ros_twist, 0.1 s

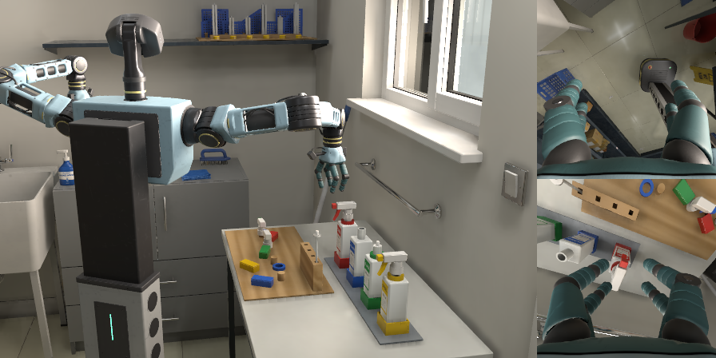R 347 -524 291, 0 0 -100, 67 75 0, 43, tips 19 -30 131, 19 30 131, -19 30 131, -19 -30 131. L 341 410 436, 0 0 -100, 0 -100 0, 112, tips 19 66 131, 19 -66 131, -19 -66 131, -19 66 131. Base. Camera -1424 -888 840, 91 30 -28, 31 -95 0

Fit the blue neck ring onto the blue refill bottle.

right_twist: {linear: {x: -0.066, y: 0.154, z: -0.103}, angular: {x: 0.05, y: -0.07, z: 1.34}}
right_gripper: {position: 0.044}
right_thumb: {thumb_x: 0.000, thumb_y: 0.000, thumb_z: 0.000}
right_index: {index_x: 0.000, index_y: 0.000, index_z: 0.000}
right_middle: {middle_x: 0.000, middle_y: 0.000, middle_z: 0.000}
right_ring: {ring_x: 0.000, ring_y: 0.000, ring_z: 0.000}
left_twist: {linear: {x: 0.000, y: 0.000, z: 0.000}, angular: {x: 0.00, y: 0.00, z: 0.00}}
left_gripper: {position: 0.112}
left_thumb: {thumb_x: 0.000, thumb_y: 0.000, thumb_z: 0.000}
left_index: {index_x: 0.000, index_y: 0.000, index_z: 0.000}
left_middle: {middle_x: 0.000, middle_y: 0.000, middle_z: 0.000}
left_ring: {ring_x: 0.000, ring_y: 0.000, ring_z: 0.000}
cmd_vel: {linear: {x: 0.000, y: 0.000}, angular: {z: 0.00}}
